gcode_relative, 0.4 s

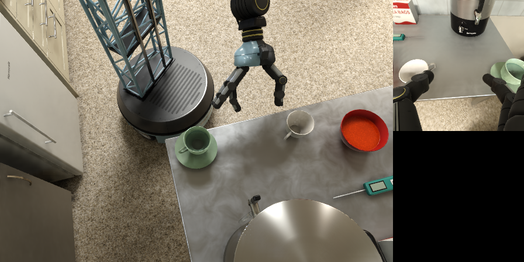R 620 -234 996, 51 -64 -58, -78 -63 1, 101, tips 0 -63 176, 30 125 157, 0 62 178, -30 124 157. Camera 697 -660 1749, -23 31 -92, 85 52 -4

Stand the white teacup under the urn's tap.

G91 G1 X64.8 Y62.9 Z-3.6 A-0.3 B-0.4 C4.7 S102.7
